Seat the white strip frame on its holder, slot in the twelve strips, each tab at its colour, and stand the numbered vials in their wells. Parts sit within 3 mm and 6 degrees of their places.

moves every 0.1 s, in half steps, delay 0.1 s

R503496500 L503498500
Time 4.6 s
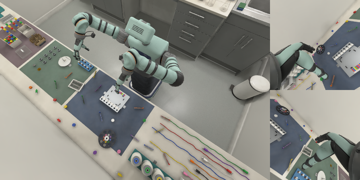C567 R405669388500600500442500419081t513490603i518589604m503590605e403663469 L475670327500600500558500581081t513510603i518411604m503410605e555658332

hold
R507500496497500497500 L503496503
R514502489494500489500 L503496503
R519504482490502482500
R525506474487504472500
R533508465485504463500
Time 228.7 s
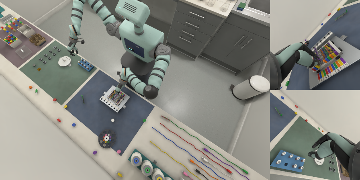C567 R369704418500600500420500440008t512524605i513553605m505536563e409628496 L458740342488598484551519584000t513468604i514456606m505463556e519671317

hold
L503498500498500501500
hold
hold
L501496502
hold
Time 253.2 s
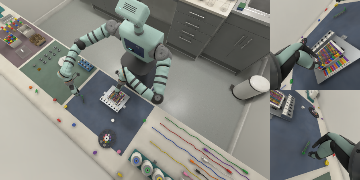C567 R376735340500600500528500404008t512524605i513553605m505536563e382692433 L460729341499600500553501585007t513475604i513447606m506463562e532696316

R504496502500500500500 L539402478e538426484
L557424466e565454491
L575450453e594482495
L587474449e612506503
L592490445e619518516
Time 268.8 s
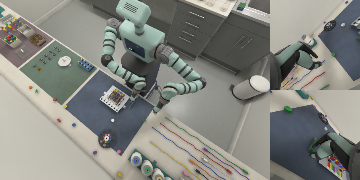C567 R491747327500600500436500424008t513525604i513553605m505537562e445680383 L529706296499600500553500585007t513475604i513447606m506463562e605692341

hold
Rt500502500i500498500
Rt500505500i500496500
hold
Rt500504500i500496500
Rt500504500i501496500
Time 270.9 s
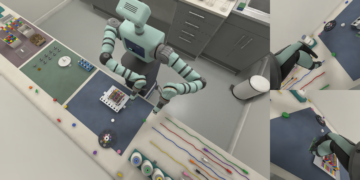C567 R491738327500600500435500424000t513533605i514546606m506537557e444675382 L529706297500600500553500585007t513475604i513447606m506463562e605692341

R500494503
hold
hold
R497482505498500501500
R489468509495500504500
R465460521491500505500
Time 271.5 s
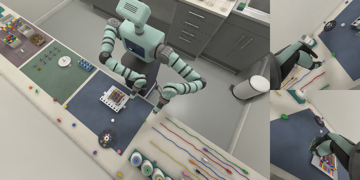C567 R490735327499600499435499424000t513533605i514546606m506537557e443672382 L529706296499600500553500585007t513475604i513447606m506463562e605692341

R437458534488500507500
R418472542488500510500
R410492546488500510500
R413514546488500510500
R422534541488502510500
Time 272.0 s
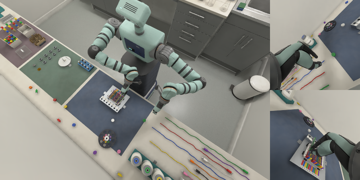C567 R471729337492599487436485425000t513533605i514546606m506537557e427663387 L529706297499600500553500585007t513475604i513447606m506463562e605692341

R450544528491502508500
R479544515494500505500
R494530508498500504500
R497510503
hold
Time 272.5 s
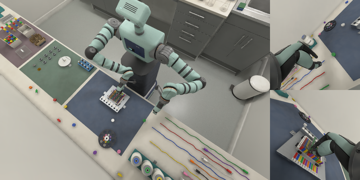C567 R461740341486597481437477426000t513533605i514546606m506537557e420667389 L529706296499600500553500585007t513475604i513447606m506463562e605692341

hold
hold
hold
R500498503
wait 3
R500500503498500501500
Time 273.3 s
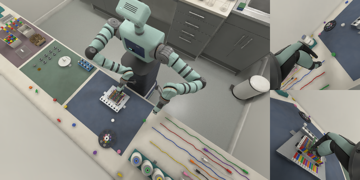C567 R461740341486597481437477426000t513533605i514546606m506537557e420667389 L529706296499600500553500585007t513475604i513447606m506463562e605692341

R500502503497500503500
R500506503495500504500
R501510504493500504500
R501512504494500502500e503526497
R501512502497500503500e497532500
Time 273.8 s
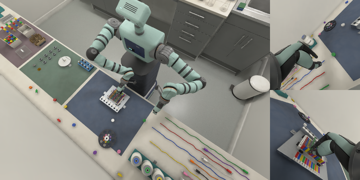C567 R461742341483596477437472427000t513533605i514546606m506537557e422669388 L529706296499600500553500585007t513475604i513447606m506463562e605692341

R501510504497500503500e496530501
R498506507e494524502
R499504508502500499500e493516504
R502500506506500495500
R503496503509500492500
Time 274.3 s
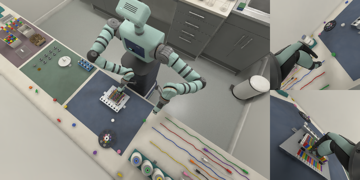C567 R462745342483596477438472427000t513533605i514546606m506537557e420675389 L529706296500600500553500585007t513475604i513447606m506463562e605692341

R498496501514500489500
R496496498518500488500
R495496497520500486500
R493496495520500486500
R495496497517500486500
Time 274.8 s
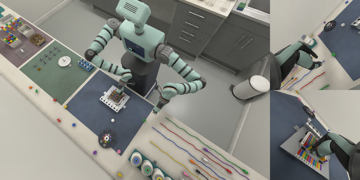C567 R461745341494600493435491424000t513533605i514546606m506537557e416675391 L529706297499600500553500585007t513475604i513447606m506463562e605692341

R496496498509500492500
R498498501503500497500
hold
hold
hold
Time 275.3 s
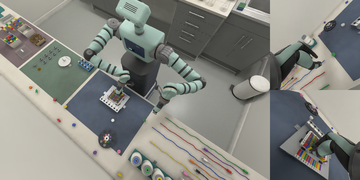C567 R461745341499600499435499424000t513533605i514546606m506537557e414676392 L529706297499600500553500585007t513475604i513447606m506463562e605692341

hold
hold
hold
R500500503
hold
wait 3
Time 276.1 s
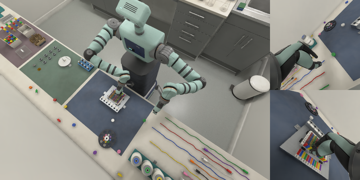C567 R461745341499600499435499424000t513533605i514546606m506537557e414676392 L529706297500600500553500585007t513475604i513447606m506463562e605692341

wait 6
R500496503t500505498i500495498m500500499
Rt500502499i500498499
Rt500499500i500501500m500500501
Ri500501500m500500501
Rt500498500i500502500
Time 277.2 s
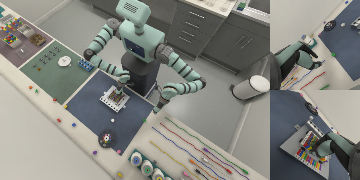C567 R461745341499600499435499424000t512532605i514547606m506537557e414676392 L529706296500600500553500585007t513475604i513447606m506463562e605692341

Rt500498500i500502500
Rt501495500i500505500
Rt500494500i499506500m500500502
Rt500495500m500499503
Rm500499503
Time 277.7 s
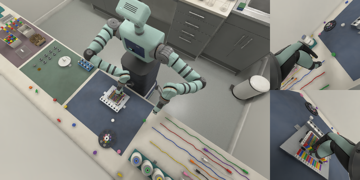C567 R461745341499600499435499424005t513527605i513552605m506537558e414676392 L529706296500600500553500585007t513475604i513447606m506463562e605692341

Rm500500502
R500490503m500500502
R500482503
R500466503m499501502
R500448503
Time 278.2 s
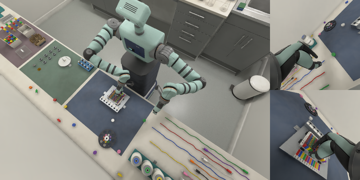C567 R461742341499600499435499424007t513525605i513554606m506536562e414675392 L529706296500600500553500585007t513475604i513447606m506463562e605692341

R498448501
R500458503
R500474503
R500488503
hold
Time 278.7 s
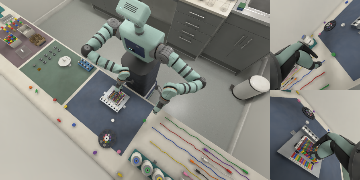C567 R461732341499600499435499424008t513525605i513554606m505537563e413667393 L529706297499600500553500585007t513475604i513447606m506463562e605692341

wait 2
Rt500496501i500505501m500500503
Rt500486502i501516502m500502517
Rt500474501i503526501m499520535
Rt500470498i506528498m498546537
Rt500477496i505520496m500545524
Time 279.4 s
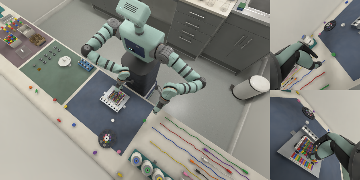C567 R461732341499600499435499424030t512512607i514569608m504539581e413667393 L529706297500600500553500585007t513475604i513447606m506463562e605692341

Ri504510497m502534508
Rm502516500
hold
Rt500499500
Ri501504499
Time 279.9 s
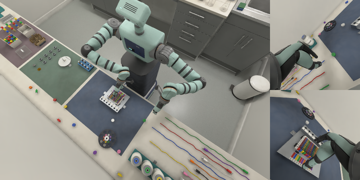C567 R461732341499600499435499424081t512490603i519585605m505588605e413667393 L529706297500600500553500585007t513475604i513447606m506463562e605692341

hold
R498494504t500509501i501498500m500496500
R495482507500496500500t500512501i500491500m500490500
R487472513500492500500t500513501i500489500m500487500
R467468535500486500500t500513500i500492499m500487500
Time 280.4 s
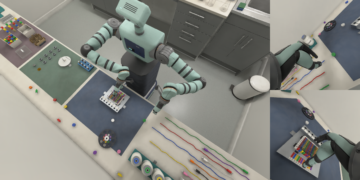C567 R461730341499600499436499423076t513496604i520583606m505585605e412666394 L529706296499600500553500585007t513475604i513447606m506463562e605692341

R446468557500482500500t500513500i500491499m500488500
R432480569500480500500t500512500i500488500m500488500 L498496504
R426490574500478500500t500512500i500488500m500488500
R426496577503476500500t500511500i500488500m500488500
R428500576503476500500t501500500i500499500m500499500
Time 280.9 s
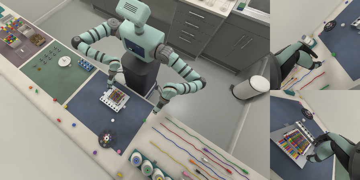C567 R446725356500600498450498413039t512514605i520566605m505565605e393663411 L529706297499600500553500585007t513475604i513447606m506463562e605692341

R429500574500478500500t501504499i500497499m500498499
R431498573500480500500t500502500i500496500m500496500
R439498564501482502500i500496500m500496500
R450498552503484500500t500503500i500497500m500496500
R456498544502484499500i500499500m500499500e486548602
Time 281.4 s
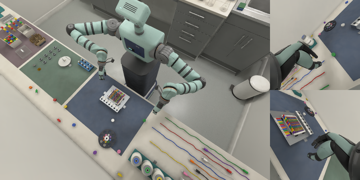C567 R427725375500600499469499405025t513520604i520558605m505558605e378665445 L529706297499600500553500585007t513475604i513447606m506463562e605693341

R464498538500488500500t500501500i500499500m500499500e491618596
R465500536501492502500t500502500e503620578
R466500534501492502500t500504499i500498500m500498500e509574568
R469498531500490500500t500501500i500500501m501500500e511528564
R467498535500490500500t500504499i500498499m500498499e510490569
